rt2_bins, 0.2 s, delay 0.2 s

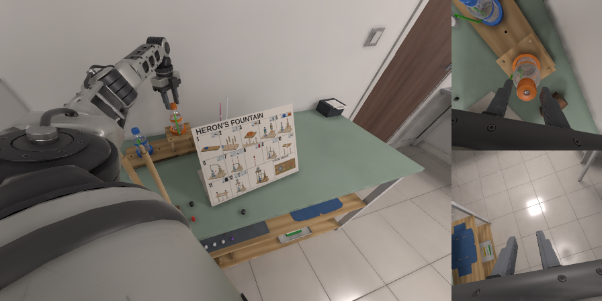R 338 -446 403, 47 -33 -82, -57 -82 0, 31. L 390 676 242, 0 0 -100, 95 32 0, 44. Base. Head 45 43. Camera 98 58 574, 51 51 -69, 71 -71 0

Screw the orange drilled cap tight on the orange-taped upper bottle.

0 128 128 128 128 128 128 182 128 128 128 128 128 152 152 128 128 128 128 128
